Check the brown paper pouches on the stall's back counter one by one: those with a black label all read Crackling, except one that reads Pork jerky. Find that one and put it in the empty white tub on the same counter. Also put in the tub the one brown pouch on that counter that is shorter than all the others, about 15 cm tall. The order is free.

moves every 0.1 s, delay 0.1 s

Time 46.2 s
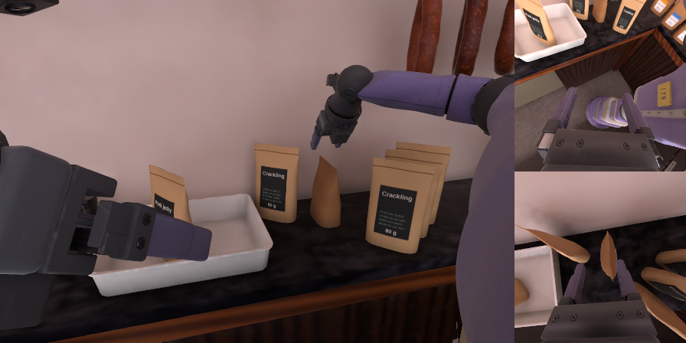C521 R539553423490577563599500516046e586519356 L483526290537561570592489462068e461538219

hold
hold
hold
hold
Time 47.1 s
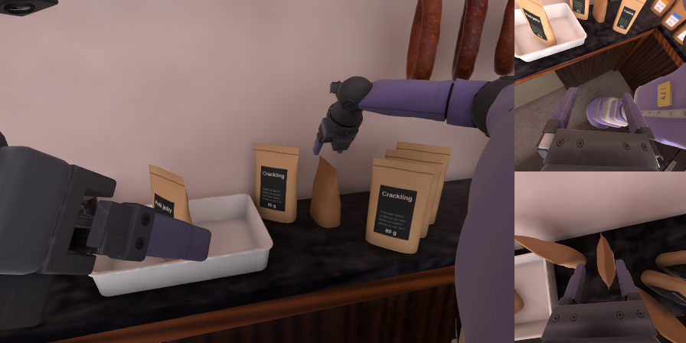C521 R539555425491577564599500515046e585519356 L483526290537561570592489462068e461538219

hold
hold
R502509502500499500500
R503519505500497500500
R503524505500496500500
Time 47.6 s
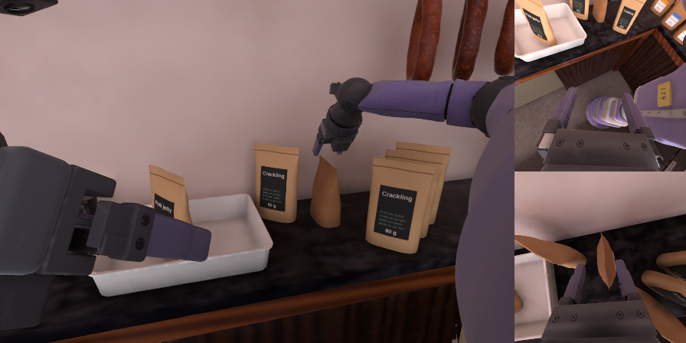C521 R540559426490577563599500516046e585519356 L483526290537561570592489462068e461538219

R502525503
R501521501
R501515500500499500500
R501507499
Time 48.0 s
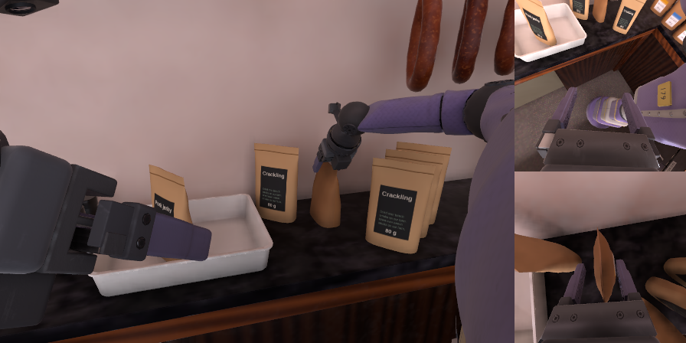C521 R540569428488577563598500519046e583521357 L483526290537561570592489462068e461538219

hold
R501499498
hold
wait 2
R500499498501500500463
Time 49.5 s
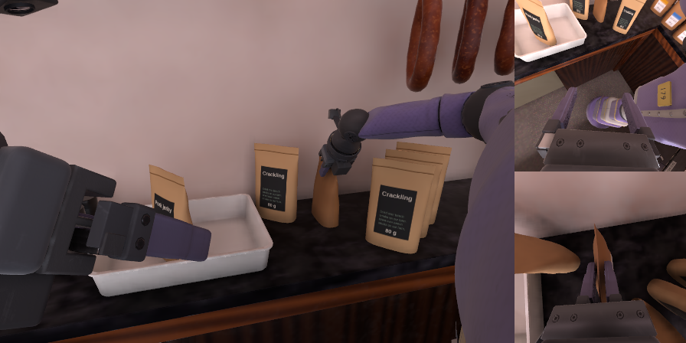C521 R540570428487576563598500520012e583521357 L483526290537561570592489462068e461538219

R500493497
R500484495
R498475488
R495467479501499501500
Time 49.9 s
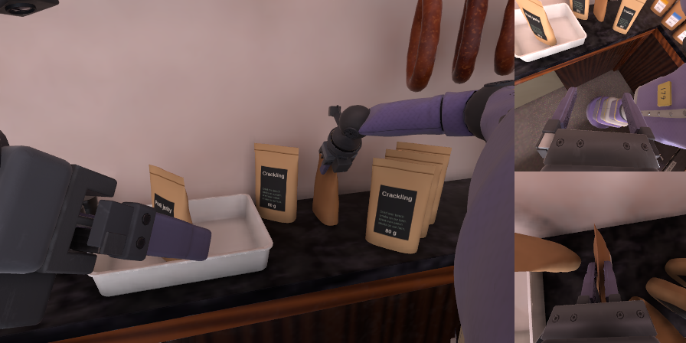C521 R540566427487577563598500520011e586520356 L483526290537561570592489462068e461538219

R491468472501498501500
R488476470500498500500
R489485477500498500500
R494494489
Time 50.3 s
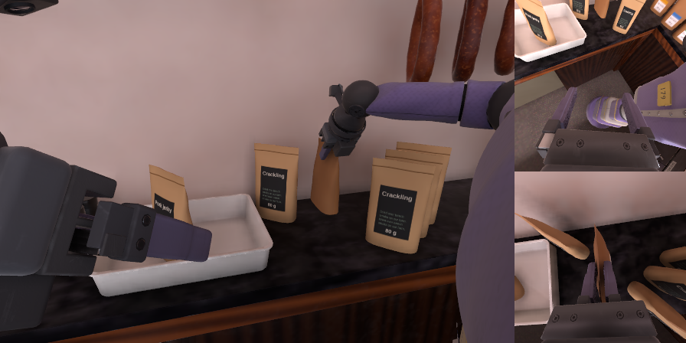C521 R536555415485576563597500522011e590519353 L483526290537561570592489462068e461538219

hold
hold
hold
R500493488
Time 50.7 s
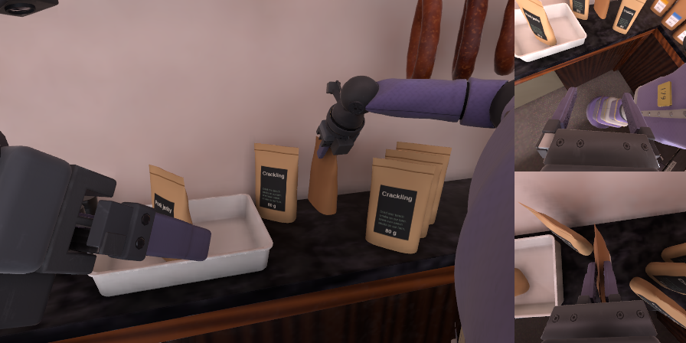C521 R536554414485576563597500523010e590518353 L483526290537561570592489462068e461538219

R498488479500499500500
R484487476500497500500
R468489478500495500500
R457492483500495500500
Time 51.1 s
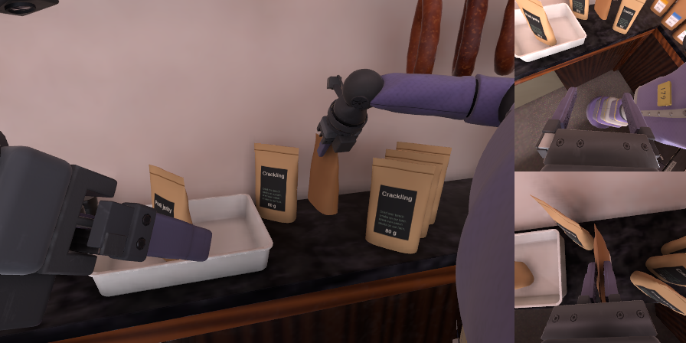C521 R531550406483576562597500526010e589518354 L483526290537561570592489462068e461538219

R452494488500495500500
R451495492500494500500
R451495495500494500500
R451495498500494501500
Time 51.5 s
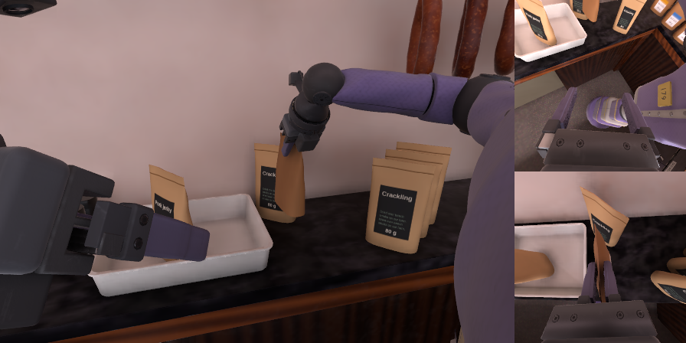C521 R510548402478577560594500534010e572519360 L483526290537561570592489462068e461538219

R451495500500494501500
R451498502501495500500e452497504
R453503504501495500500
R462516505501496501500
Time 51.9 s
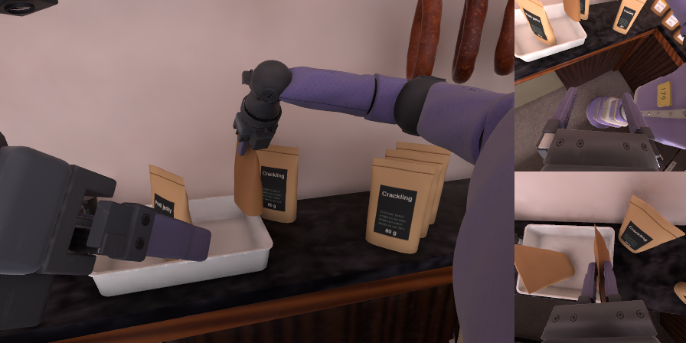C521 R487548402474577558591500541010e553518362 L483526290537561570592489462068e461538219

R473531504500497501500
R487537501500498500500
R497535500501499500500
R501528499
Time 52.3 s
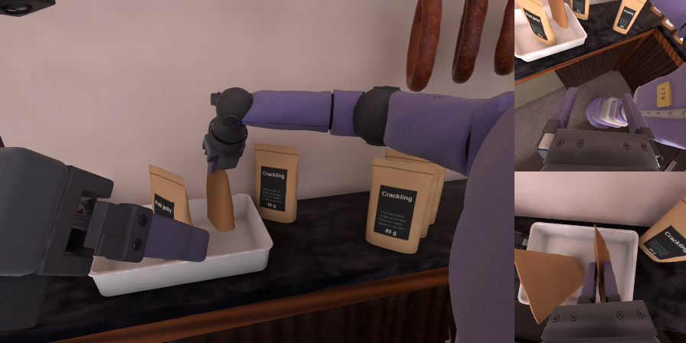C521 R477562403471577557589500545010e545524360 L483526290537561570592489462068e461538219

R501519498
R501509498
hold
hold
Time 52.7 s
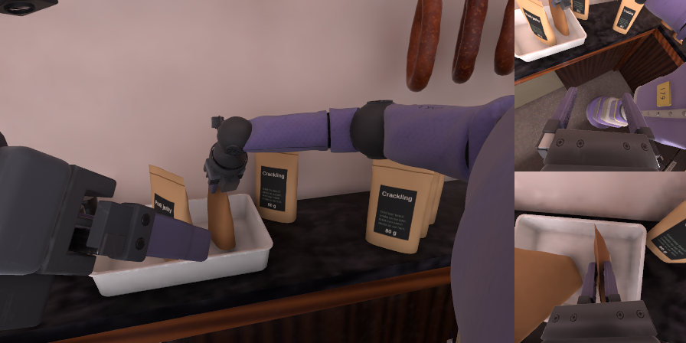C521 R477569404471576558589500545010e545527360 L483526290537561570592489462068e461538219

hold
hold
hold
R502498498
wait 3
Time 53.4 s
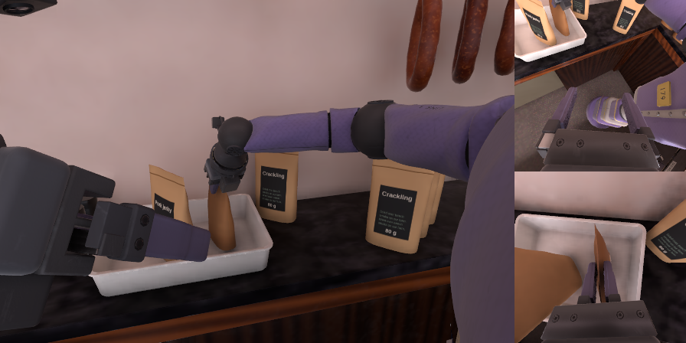C521 R477569403471577557589500545010e545527360 L483526290537561570592489462068e461538219

R501499499500500500540
R501499498500500500540
R501498498500500500540
R501498498500500500540
R501499498500500500538
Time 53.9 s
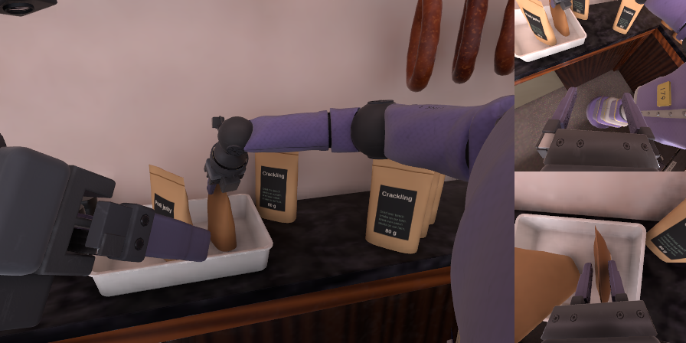C521 R477569404471577557589500545037e545526360 L483526290537561570592489462068e461538219

hold
hold
hold
R502491496
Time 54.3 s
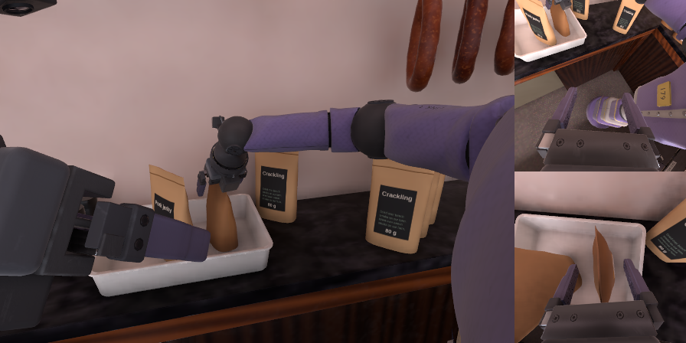C521 R477569403471577557589500545068e545526360 L483526290537561570592489462068e461538219

R505476491
R508463484
R511456477
R513455472
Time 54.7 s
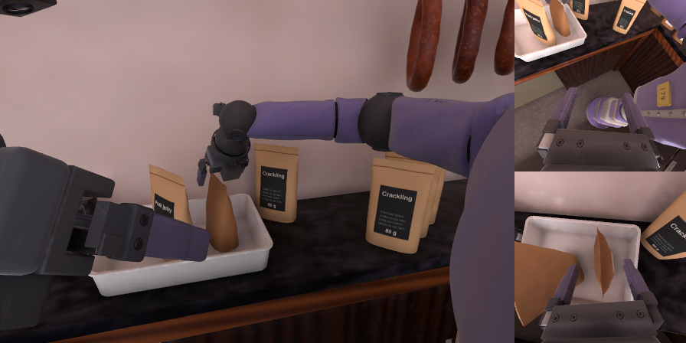C521 R479557399471577557589500545068e550521361 L483526290537561570592489462068e461538219

R514457469
R514463470
R513470473
R509479481
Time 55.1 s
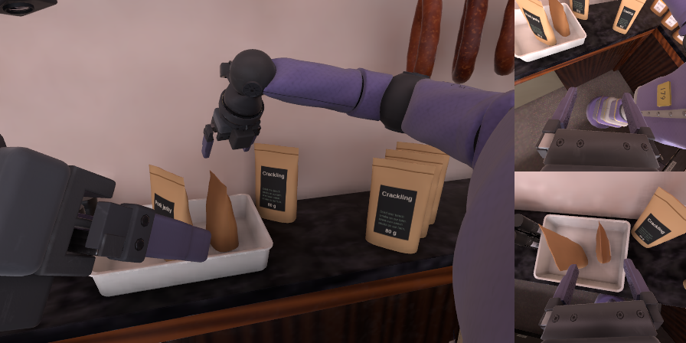C521 R486540387471576557589500545068e555516362 L483526290537561570592489462068e461538219

R505491491
hold
hold
hold
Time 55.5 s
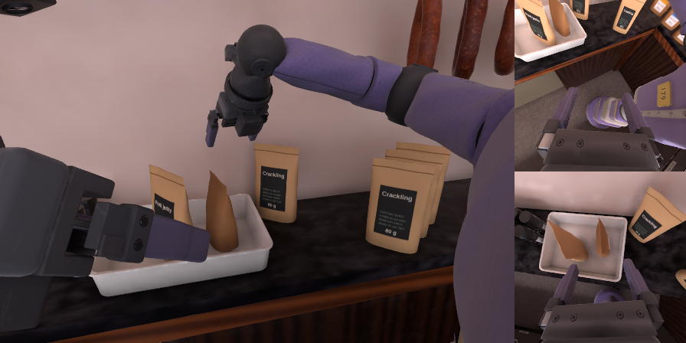C521 R487536384471577557589500545068e555515362 L483526290537561570592489462068e461538219

hold
hold
hold
hold
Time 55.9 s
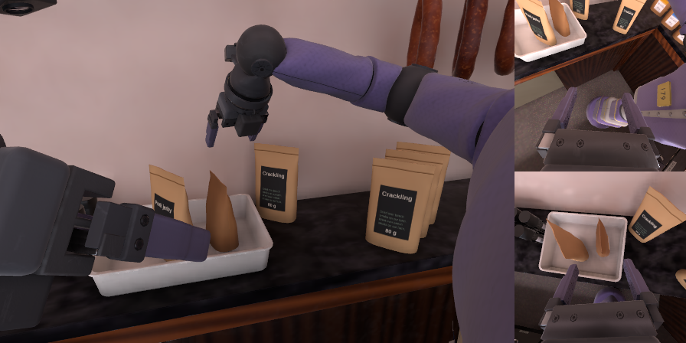C521 R487536383471577557589500545068e555515362 L483526290537561570592489462068e461538219

hold
hold
hold
hold
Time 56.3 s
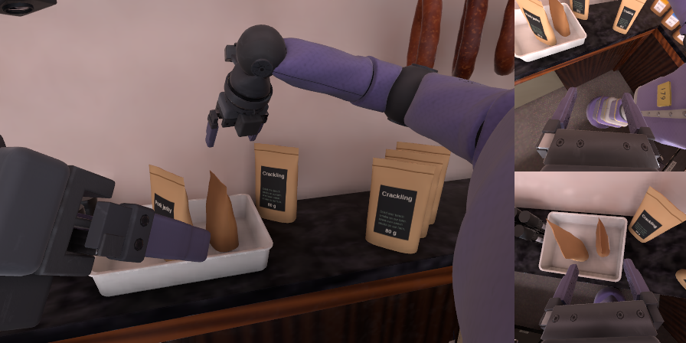C521 R487536383471577557589500545068e555515362 L483526290537561570592489462068e461538219

done
